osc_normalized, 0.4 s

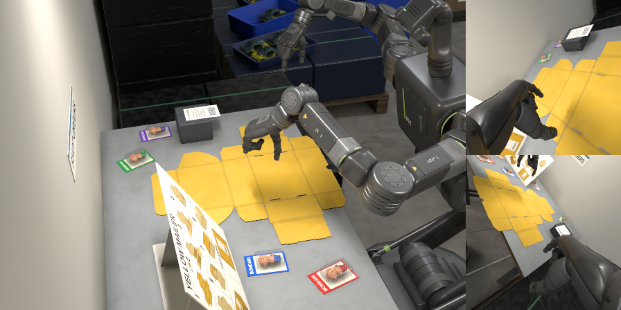R 348 -450 170, 1 3 -100, 83 55 3, 50, tips 15 3 125, 15 91 126, 6 44 74, -10 40 66, -21 39 60. L 570 32 167, 2 -3 -100, -84 54 -3, 49, tips 15 -3 125, 15 -91 126, 6 -43 74, -10 -40 66, -21 -39 59. Base. Camera 842 1309 1085, -12 -81 -58, -98 18 -5

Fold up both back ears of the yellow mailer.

[0.459, 0.371, -0.122, 0.017, -0.019, 0.402, 0.59, 0.004, 0.095, -0.008, 0.006, -0.113, -0.025, -0.001, 0.000, -0.009, 0.000, -0.001, -0.008, -0.002, 0.000, -0.014, 0.065, 0.136, -0.110, -0.018, -0.018, -0.412, 0.59, 0.004, -0.095, -0.008, 0.005, 0.113, -0.025, 0.000, 0.000, -0.007, 0.001, 0.000, -0.009, 0.001, 0.001, -0.015, 0.000, 0.000, 0.000]
